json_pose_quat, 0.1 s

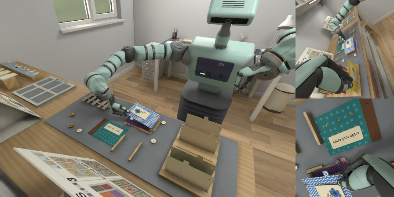R 567 -291 889, -35 89 -29, 10 -27 -96, 0, tips 13 37 104, 18 44 105, 4 43 106. L 383 126 1053, 0 0 -100, -54 84 0, 0, tips 12 -34 104, 18 -42 105, 4 -41 105. Base. Camera 979 37 1345, -72 -38 -58, -48 88 2
{"right": {"position": [0.567, -0.291, 0.889], "rotation": [0.585, -0.789, -0.147, 0.112], "gripper": 0.000, "thumb": [0.013, 0.037, 0.104], "index": [0.018, 0.044, 0.105], "middle": [0.004, 0.043, 0.106]}, "left": {"position": [0.383, 0.126, 1.053], "rotation": [0.002, 0.279, -0.960, 0.000], "gripper": 0.000, "thumb": [0.012, -0.034, 0.104], "index": [0.018, -0.042, 0.105], "middle": [0.004, -0.041, 0.105]}, "base": [0.000, 0.000, 0.000]}

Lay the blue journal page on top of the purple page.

{"right": {"position": [0.567, -0.292, 0.877], "rotation": [0.591, -0.785, -0.147, 0.112], "thumb": [0.017, 0.069, 0.084], "index": [0.016, 0.024, 0.094], "middle": [0.005, 0.028, 0.096]}, "left": {"position": [0.384, 0.126, 1.053], "thumb": [0.013, -0.038, 0.103], "index": [0.018, -0.039, 0.104], "middle": [0.004, -0.040, 0.104]}}
